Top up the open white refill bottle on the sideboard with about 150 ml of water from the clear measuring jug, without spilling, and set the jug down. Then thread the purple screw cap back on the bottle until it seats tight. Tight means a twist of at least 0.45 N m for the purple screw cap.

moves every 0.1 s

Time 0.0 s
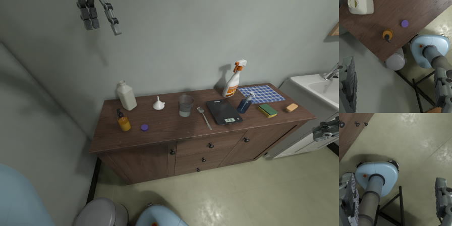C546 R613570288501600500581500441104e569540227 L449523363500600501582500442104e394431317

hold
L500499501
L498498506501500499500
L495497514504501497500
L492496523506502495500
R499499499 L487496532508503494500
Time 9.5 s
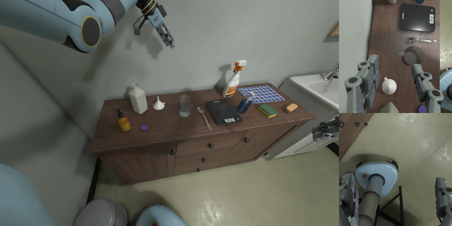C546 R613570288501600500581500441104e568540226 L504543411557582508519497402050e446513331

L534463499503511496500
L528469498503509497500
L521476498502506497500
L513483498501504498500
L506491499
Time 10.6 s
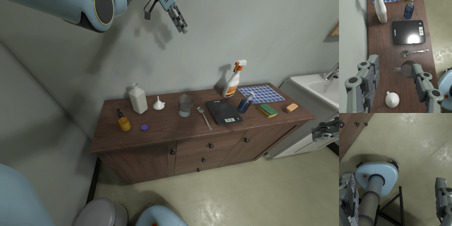C546 R613570288501600500581500441104e569539227 L516530410561579503506500400050e456503335

R499512499e500514500 L500512500e500513500
R500515500e500517500 L500516500e500517500
R500519499e500520500 L500519499e500520500
R500522499e500522500 L500523499e500523500
R499526499e499523499 L500526499e499524499
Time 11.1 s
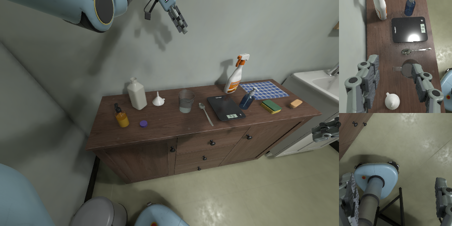C546 R613570288501600500581500441104e569540226 L516530410561579503506500400050e456504334

R499527500e499523499 L499527500e499524499
R500525500e499522499 L499524500e500523500
R500522500e500522500 L499521500e500522500
R500520499e500522500 L500521499e500522500
R500519499e500522500 L500520499e500522500
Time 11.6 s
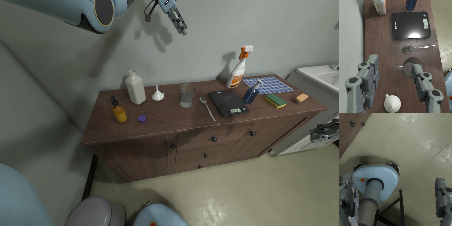C546 R613572288501600500581500441104e568539226 L516532410561579503506500400050e456503334

R500520500e500522500 L500520499e500522500
R500522500e500522500 L500521500e500522500
R500521500e500522500 L500521500e500522500
R500522499e500522500 L500522499e500523500
R500521499e500522500 L500521499e500522500
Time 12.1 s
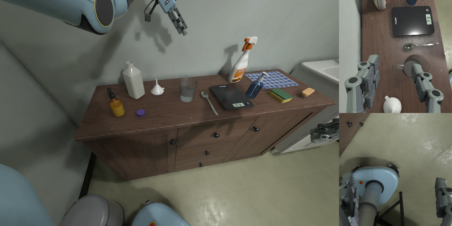C546 R613572288501600500581500441104e568540226 L516532410561579503506500400050e456505334

R499521499e500522500 L499521499e500522500
R499520500e500521501 L499519500e500521501
R499520500e500521501 L500520500e500521501
R500520500e501521501 L500519500e500521501
R500521500e500522500 L500521499e500523500
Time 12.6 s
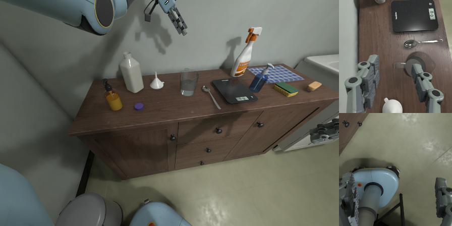C546 R613572288501600500581500441104e568540226 L516532410561579503506499400050e456505334

R500521500e500522500 L500521499e500523500
R500521500e500522500 L500521499e500522501
R500520500e501522500 L500519500e500521501
R500522499e500522500 L500520500e500522501
R500523499e500522500 L500521500e500523501
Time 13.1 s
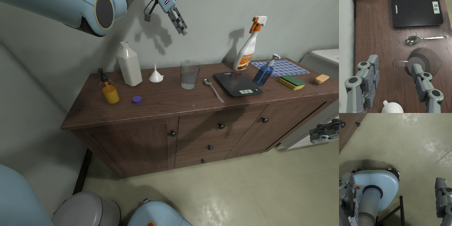C546 R613572288501600500581500441104e568541226 L515532410561579503506500400050e455506334

R499523499e500522500 L499520499e499523501
R499523499499500501500e500522500 L499520499e499523501
R499523498e500522500 L500520500e500522501
R500525498e500523500 L500521500e500523501
R499525499499500500500e500523500 L500520500e500523501
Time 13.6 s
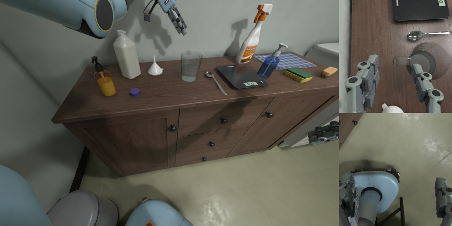C546 R612574287500600499581500441104e568540225 L515532410561579503506500400050e455505335

R499526499e499523500 L500521499e499524501
R499525499499500501500e500523500 L500520499e500523501
R499525498e500523499 L500520499e499523501
R499524498e500523500 L500519500e499522502
R499521498499500500500e500523500 L499516500e499522502
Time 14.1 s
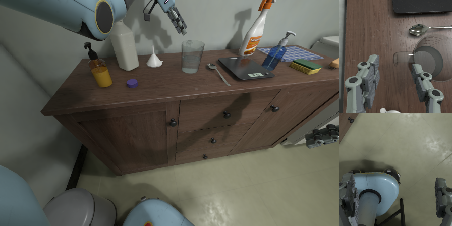C546 R612576286499600498581500441104e567542225 L515531409561579503506500400050e454508335

R499517498e501521502 L499512500e499520503
R499511499e501515501 L500508499e500514502
R499506500500500501500e501507500 L500504499e500507501
R500502500
hold
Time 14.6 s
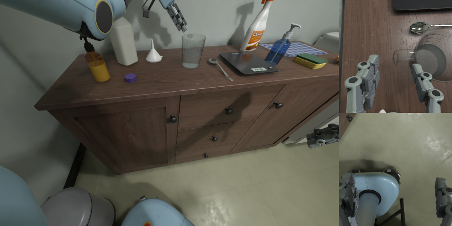C546 R611575286498600497581500441104e568542225 L515529409561579504506500400050e454508335

L500501500
hold
hold
L501503499501501500471
L502506499
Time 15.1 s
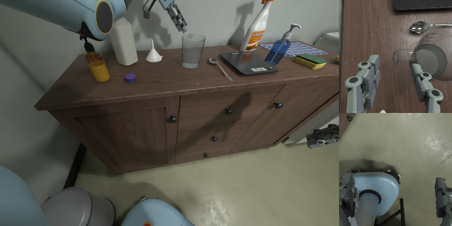C546 R611575286498600497581500441104e568542225 L515529409561579503506500400049e454508335

L504511499500500500500
L506513499500499500500
L508517499500499500500
L510519499500499500500
L512523499500499500500
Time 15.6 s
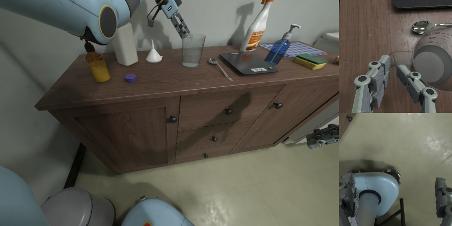C546 R611575286498600497581500441104e568542226 L518536409562579504506500400018e456510334

L514528499
L515527499
L514519500
L510512500
L507509500
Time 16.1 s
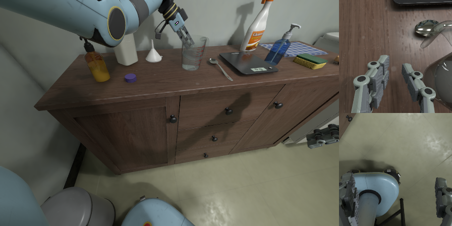C546 R611575285498600497581500441104e568542225 L526548409561579504507500400021e461511332

L503504500
hold
hold
hold
hold
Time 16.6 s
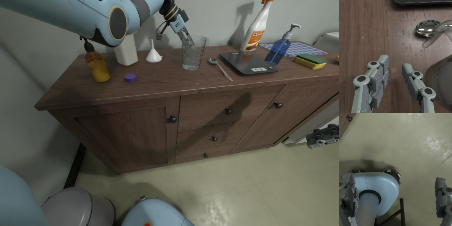C546 R611575286498600497581500441104e568542225 L526548409561579505507500400021e462511332

L500500500500500500479
hold
hold
hold
hold
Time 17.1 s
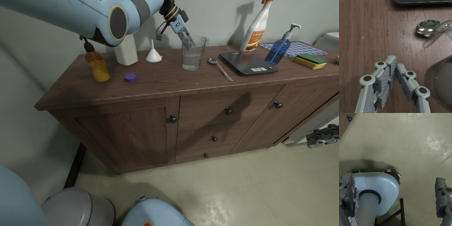C546 R611575286498600497581500441104e568542225 L526548409561579505507500400000e462510332

hold
hold
hold
hold
hold
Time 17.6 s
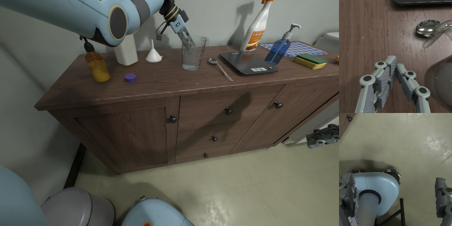C546 R611575285498600497581500441104e568542225 L526548409561579505507500400000e462510332

hold
hold
R500499500 L500498499
R500495500e499496500 L500494500e500496500
R500489500e499490500 L500489500e500489500
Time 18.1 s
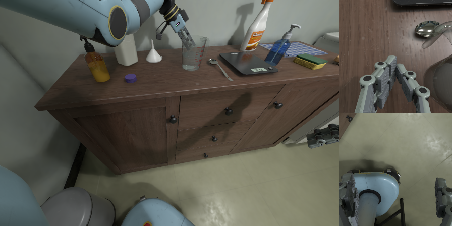C546 R611575285498600497581500441104e568542225 L526548409561579504507500400000e462510332

R500484500e499483500 L500483500e500481499
R499480499e499479499 L499480499e500477499
R499476499e499477500 L499476499e500475499
R500473500e500477500 L500473499e500475499
R500475500e500477500 L500475500e500476499
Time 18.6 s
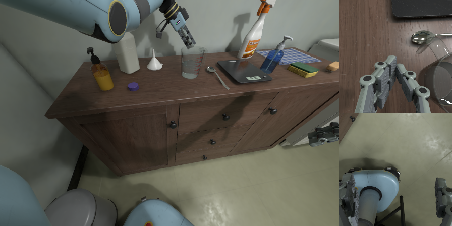C546 R612573286498600497581500441104e568541226 L526546409561579505507500400000e463509332

R500478500e499478500 L500479500e500476499
R500480499e499478499 L500480500e500476499
R500480500e499478499 L500480500e500476499
R500479499e499479499 L500479499e500477499
R500480500e499479499 L500479499e500478499
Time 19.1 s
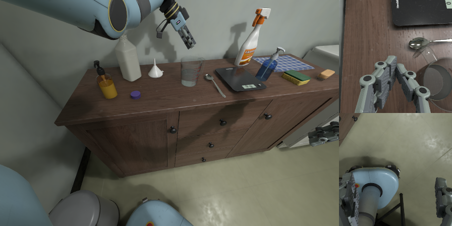C546 R612573286498600497581500441104e568542226 L527546410561579505507500400000e463508333

R500480500e499479499 L499480499e500478499
R500481500e498479499 L500481500e500477499
R499479499e499479499 L500479500e500477499
R499479499e499479499 L500478500e500477499
R500480500e499479499 L499479500e500478499
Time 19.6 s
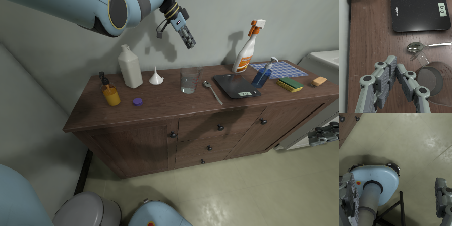C546 R612573286498600497581500441104e568540226 L527547410561579505507500400000e463506333

R500481500e499479499 L500481500e500478499
R500480500e499479499 L500480500e500478499
R500479499e499479499 L500479499e500478499
R500479499e499479499 L500479499e500478499
R499479499e499479500 L500479499e500478500
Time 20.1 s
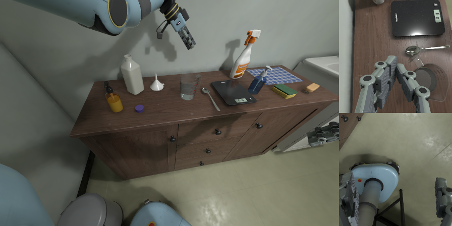C546 R612574287498600497581500441104e568541226 L527547410561579505507500400000e464506333

R499480500e499479500 L500479500e500478500
R500480500e499479500 L499480500e500478500
R500480499e499479500 L499480500e500478500
R500480499e499479499 L500481499e500478500
R500484499e498479498 L500484499e501478499
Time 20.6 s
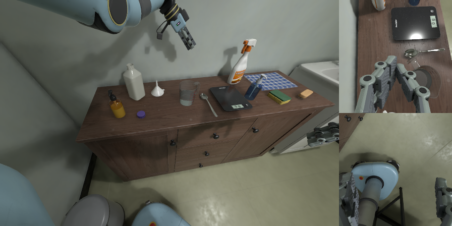C546 R612575287498600497581500441104e568541226 L527548410561579505507500400000e464505333

R500489500e499484499 L500489499e501483499
hold
hold
hold
hold
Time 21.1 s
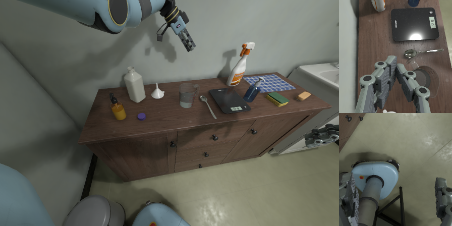C546 R612576287498600497581500441104e568540226 L527550410561579504507500400000e464504332

L499506493499499503540
L499516485498499507540
L498529474497498512540
L496535466497496515540
L493538460497494517540
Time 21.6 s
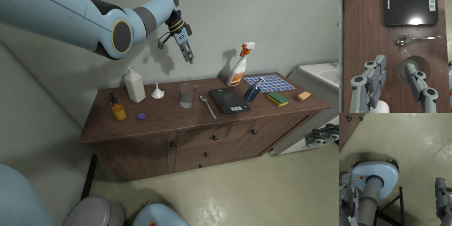C546 R612576287498600497581500441104e568540226 L525562399546589504512498401038e465515326

L490535460498492517540
L489531463498491515540
L490526469499491513540
L495522481499495508530
L500519493
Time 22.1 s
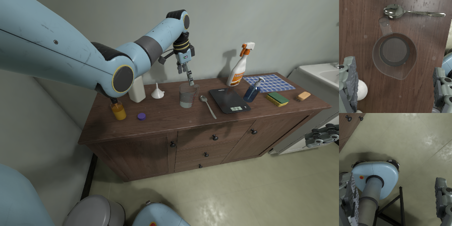C546 R612576287498600497581500441104e568540226 L522576384526596507525500403104e466530313

L502512499
L501504500500500500500
hold
hold
L500502500
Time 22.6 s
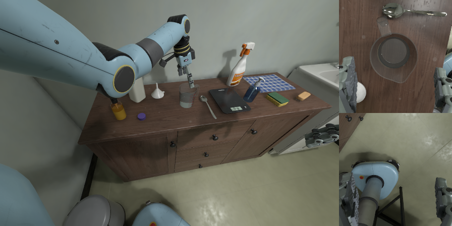C546 R612576287498600497581500441104e568540226 L522579384525596507525500403104e466530312

L501506501
L502510502
L503513502
L504515502
L505517502
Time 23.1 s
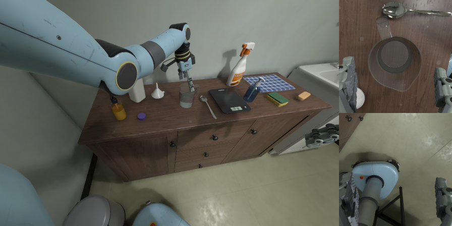C546 R612576287498600497581500441104e568540226 L524585385525597506525500403104e468529313

L504517501
L504515500
L503512501
L503510501
L502507500
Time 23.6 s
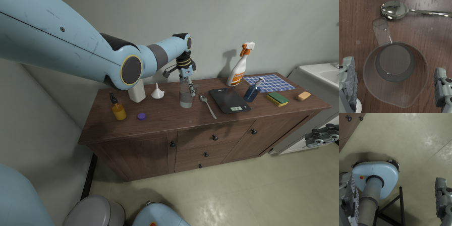C546 R612576287498600497581500441104e568540226 L526593386525597506525500403104e471527314

L501505500
hold
hold
hold
L500499500500499500487
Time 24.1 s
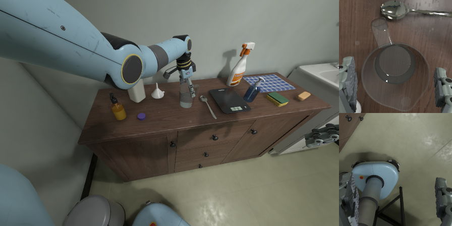C546 R612576287498600497581500441104e568540226 L526594386525596506525500403103e471527314

hold
hold
L499500500
L499499500
L499496500
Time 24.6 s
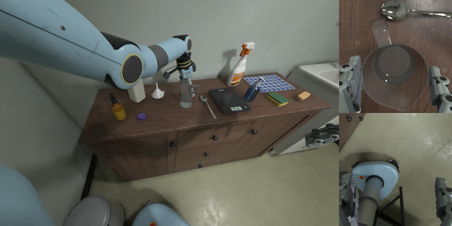C546 R612576287498600497581500441104e568540226 L526593386525596506525500403092e471527314

L499494499500496501500
L499492499500489500500
L498493497500481500500
L497496497500477500500
L497500497500475500500
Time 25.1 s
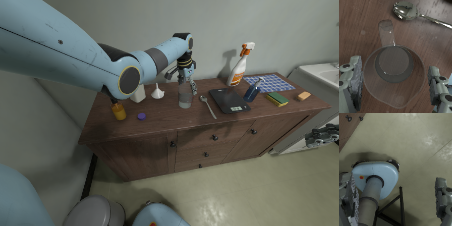C546 R612576287498600497581500441104e568540226 L525591386523597512547500412091e470530311

L497501497500474500500
L498501496500479500500
L499500497500489500500
hold
hold
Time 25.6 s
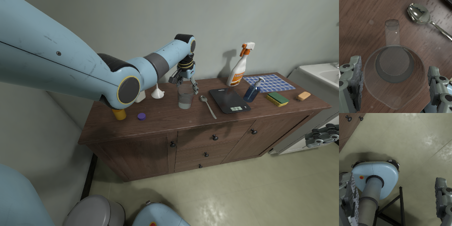C546 R612576287498600497581500441104e568540226 L524591385519596519570500429091e470534307

L500501500500500500510
L499503500
L499506499
L498508499
L499507499
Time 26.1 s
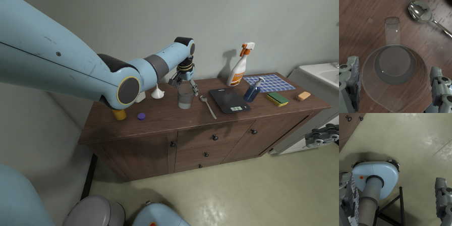C546 R612576287498600497581500441104e568540226 L523594384518596519570500429100e470534307

L499504500
L499502499
hold
hold
hold
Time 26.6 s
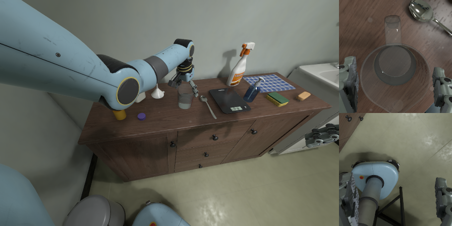C546 R612576287498600497581500441104e568540226 L523595384519596519570500429101e469534306

L500499500500500500477
hold
hold
hold
hold
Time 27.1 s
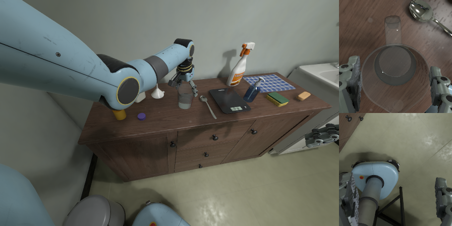C546 R612576287498600497581500441104e568540226 L523594384519596519570500429094e469534306

hold
hold
hold
L500498500
L500496500500499500500
